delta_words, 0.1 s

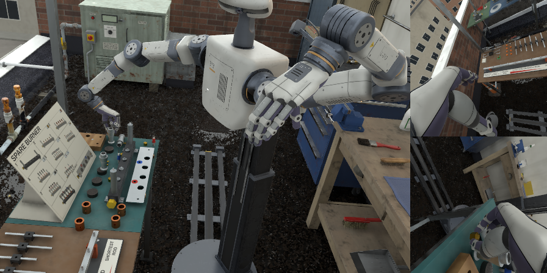R -363 946 1543, 14 91 -38, 94 0 35, 3, tips 15 33 124, 16 59 125, 6 44 70, -10 40 62, -21 40 56. L 170 337 613, 0 100 0, 87 0 49, 96, tips 15 12 123, 21 -106 124, 4 -106 125, -13 -107 122, -28 -104 102. Base. Camera 1832, 5 52 86, 99 -10 0

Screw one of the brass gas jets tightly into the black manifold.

R right 14 up 35 near 2 ccw 8 close 3t502513496i502487495m500500497r500500498l500500498 L right 1 B500500500
